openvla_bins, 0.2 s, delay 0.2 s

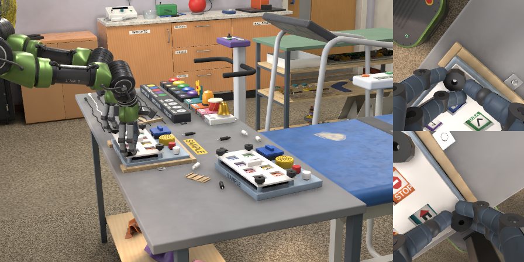R -195 56 1588, 1 98 22, -20 21 -96, 10, tips 0 -15 143, 12 5 144, -12 19 147. L -268 -11 1800, -2 97 24, 59 -18 78, 6, tips 0 14 144, 12 -21 147, -12 3 140. Base. Camera 1387, -3 -95 -30

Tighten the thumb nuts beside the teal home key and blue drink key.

128 128 128 128 137 130 0 128 127 130 128 127 127 128 128 128 128 126 128 128 128 128 38 128 132 129 128 125 128 128 119 130 128 128 128
